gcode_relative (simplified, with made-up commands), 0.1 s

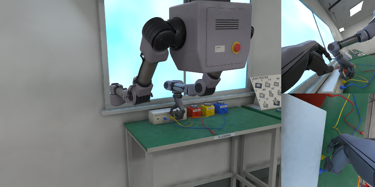R 533 -215 38, 21 56 -80, -64 -54 -55, 5, tips 16 32 108, 22 61 110, 5 44 74, -11 40 66, -27 38 59. L 547 -41 201, -13 -82 -55, -20 57 -80, 9, tips 15 -29 125, 22 -63 125, 5 -43 74, -11 -40 66, -27 -37 59. Base. Camera -751 758 555, 85 -48 -21, -50 -87 -4

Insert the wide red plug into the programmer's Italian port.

T1 G91 G1 X-9.0 Y-5.0 Z3.4 A1.2 B-1.4 C1.7 S5.5
